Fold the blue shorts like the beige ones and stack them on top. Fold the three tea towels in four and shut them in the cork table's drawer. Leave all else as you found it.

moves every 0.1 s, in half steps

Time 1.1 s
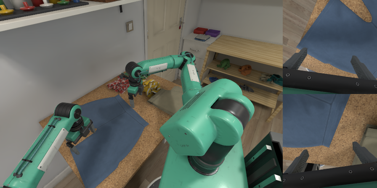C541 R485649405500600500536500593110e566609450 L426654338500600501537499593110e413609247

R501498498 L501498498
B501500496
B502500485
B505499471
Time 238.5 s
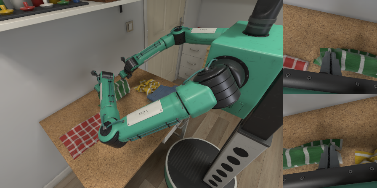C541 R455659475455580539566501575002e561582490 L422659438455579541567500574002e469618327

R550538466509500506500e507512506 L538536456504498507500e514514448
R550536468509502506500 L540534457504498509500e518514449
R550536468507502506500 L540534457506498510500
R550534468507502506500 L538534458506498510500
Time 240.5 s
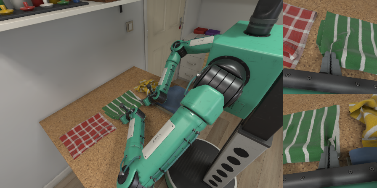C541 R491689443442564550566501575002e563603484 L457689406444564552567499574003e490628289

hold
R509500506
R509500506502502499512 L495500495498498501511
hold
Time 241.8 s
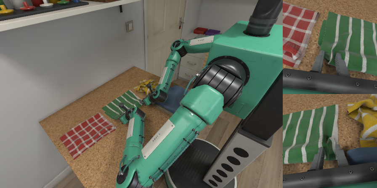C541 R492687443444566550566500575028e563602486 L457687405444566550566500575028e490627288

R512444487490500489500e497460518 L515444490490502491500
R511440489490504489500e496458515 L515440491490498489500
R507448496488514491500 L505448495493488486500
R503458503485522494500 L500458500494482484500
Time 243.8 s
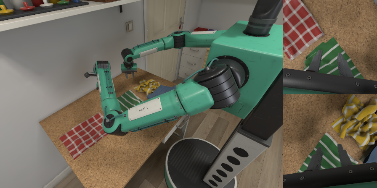C541 R469654476498597524600501503038e560589488 L424654429476597502501499600038e470619344

R475494539 L467494533497490495500
R495496511 L492496508
R504496499501500502500 L503496497499500502500
hold
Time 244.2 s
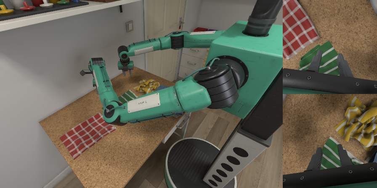C541 R466653481501598521600499497038e558588484 L419653433479598499496500600038e469616351

hold
hold
R502498499
hold
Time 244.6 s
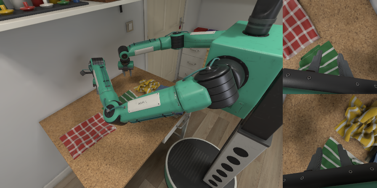C541 R466654481501598521600500497038e558588484 L419654433479598499496500600038e469616351

hold
R504498501 L502500499
R504508501e496512493 L502508499e500508506
R504522501e496526493 L502522501e498522506
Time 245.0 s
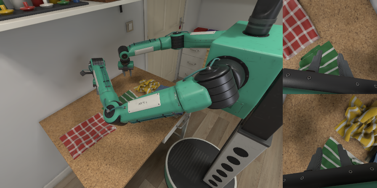C541 R466654481501598521600500497038e558589484 L419654433479598499496500600038e469617351

R504536499e496540493 L504536501e500538506
R502546501e496548491 L502546501e502544507
R502550501e494548490 L502548501e503544505
R504546499e496546493 L504546499e501544504
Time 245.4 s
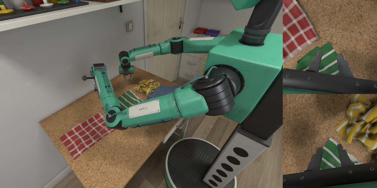C541 R466664481501598521600500497038e558598484 L419664433479598499496500600038e470626351

R504542499e496546493 L504542499e501544504
R504540499e496546493 L502538499e500542506
R504540499e496546493 L502538501e500542506
R504542501e496546493 L502542501e500544506
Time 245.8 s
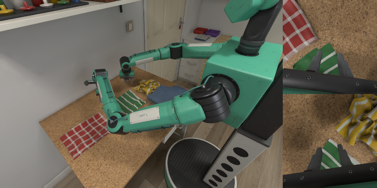C541 R466674481501598521600500497038e558608484 L419674433479598499496500600038e470636351

R504540501e496546493 L504540501e500544506
R502538501e496544493 L502538499e500542506
R502532499e495540495 L502530499e498538506
R504518499e497528495 L502518499e498528506
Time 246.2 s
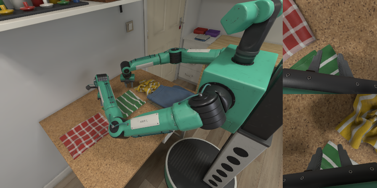C541 R466683481501598521600500497038e558617484 L419683433479598499496500600038e469645351

R504504501 L504504501
hold
hold
hold
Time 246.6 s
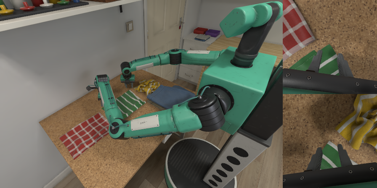C541 R466683481501598521600500497038e558618484 L419683433479598499496500600038e469646351

hold
R502518494500502500500 L501518496
R501536488500504500500 L502536494
R499542487500504500500 L502540494502498499500
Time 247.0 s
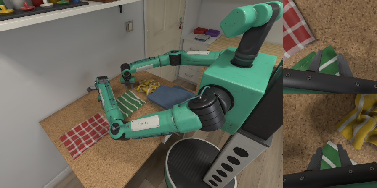C541 R466687480501598521600500496038e557620482 L419687433479598499496500600038e470648350

R500532492499504502500 L503530497
R503524497 L502522499
R504518499 L504516499
R504512499500500500500 L504512501
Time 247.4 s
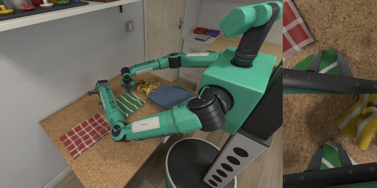C541 R465694479501598521600500494038e557624480 L419693432480598500495499600038e471650350

R502510499 L502510501
R502512501500500500497 L502508501500500500497
L502510501500500500496
hold
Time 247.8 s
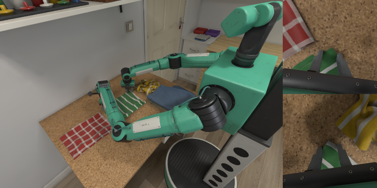C541 R465694479501598521600500494036e556624479 L419694432479598500495499600034e472651350

L501510502498500499503
R502512499
hold
hold
hold
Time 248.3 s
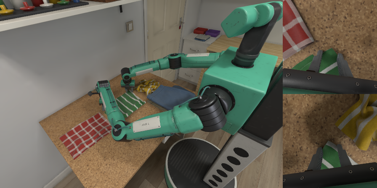C541 R465694479501598521600500494036e556624479 L419694432479598499495500600036e472650351

R501512498498500499493 L503510503500500500492
R499514498498500499490 L505510503500500500490
R499512496500500500493 L507510504500500500490
R499512496499500502490 L507510504500500500490
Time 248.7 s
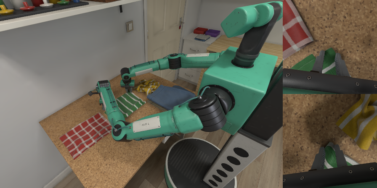C541 R465694479502598521600500494018e556624478 L419694432479598499495500600019e472651351

R500512494 L507510504501500498490
R500512494498500499493 L507510504501500498492
L507510506
R498512493500500500495 L507510504500502500496
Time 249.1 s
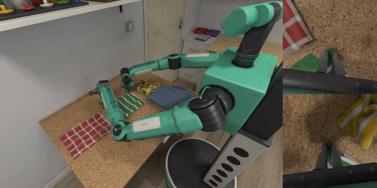C541 R465694478502598521600500493012e555624478 L420694433479598499495500600011e472651351

L509510506
R500512494 L507510504501500498495
R498514493 L509510504
R498514491 L509510504
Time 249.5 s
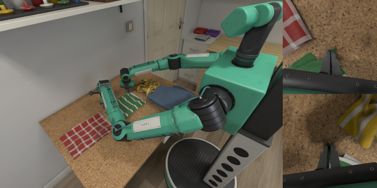C541 R464694478502598522600499493005e555624477 L420694433479598500495499600002e472651351

hold
hold
R501496490 L508494500
R504480486 L511478497
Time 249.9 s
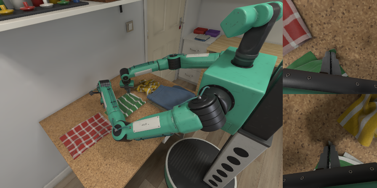C541 R464693477502598521600499494004e555624477 L421694433480598500496499600002e472651351

R509464488498500501495 L510462492
R516452488e508474523 L513452489
R517450490 L514450487499500502500
R516452488 L514450485e488482491
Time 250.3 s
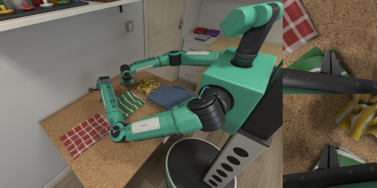C541 R466684474501598520600500494002e556619482 L423684431479598500496499600002e470650348

R514452485 L515452483
R515452483500498500500 L515452481
R517452482 L518452480498498499500
R519454482 L518452478
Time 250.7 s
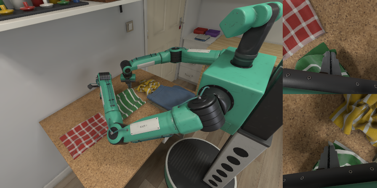C541 R469674471501598521600500495002e558615486 L426674427479598499495500600002e468647345

R520456480 L521454476e489478480
R521456476 L521454476500498500500e482466473
R524456473500498500500 L524456473e481462468
R527460474 L528458472e484466467
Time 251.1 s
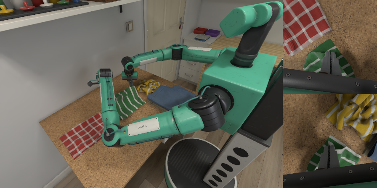C541 R473665466501598521600500495002e560611489 L431665422479598499494500600002e465640338

R527460474 L528458472e484462467
R528462472 L529460470e486462465
R529464470 L530464466500498500500e489464464
R531468469500498500500 L531466467e489462462
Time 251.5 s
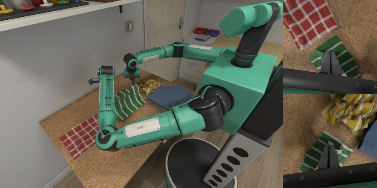C541 R478657460501598521600500496002e561608491 L437657415479598499493500600002e462632330

R531470467 L534468466e491462463
R534470466 L534468464500498500500e494462461
R534470464500498500500 L535470462e495456457
R535472462e501474502 L537472460e495448455
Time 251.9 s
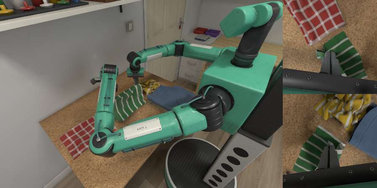C541 R485651452500598521600500497002e562606493 L444651407479598499492499600002e461623320

R537476460e501458502 L538474458500498500500e498446454
R537478460498498499500e501454502 L540476457e502452455
R539480463e502458501 L540480459498498499500e504468460
R539484463e499474498 L540484459
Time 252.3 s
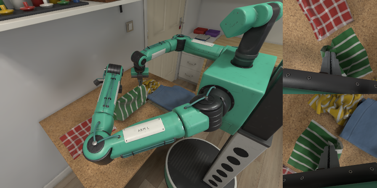C541 R493647443500598520600500498002e563596494 L452647398479598498491500600002e461613310

R539488461e499490498 L540488459
R539490461e499492498 L539490461
R541492461e497484495 L541492461
R541492461e498470493 L541492461
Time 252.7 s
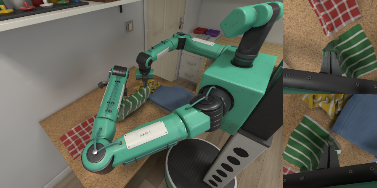C541 R500645436500598520600500498002e563593494 L459645390479598498491500600002e463612302

R541492461e498474493 L541492461
R541492461 L541492461
R543496462 L541494461
R543496462 L541496461
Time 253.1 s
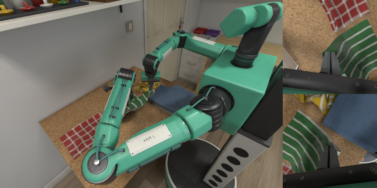C541 R509644427500598520600500498002e563589493 L469644381479598498491500600002e467610294

R543496462e493484488 L543496462
R543496464e495464486 L540496465
R529498477e497470489 L526496478
Re499488496
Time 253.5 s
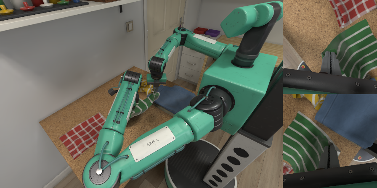C541 R516644420500598520600500498002e562584491 L475644375480598498491500600002e470608287

hold
hold
hold
hold
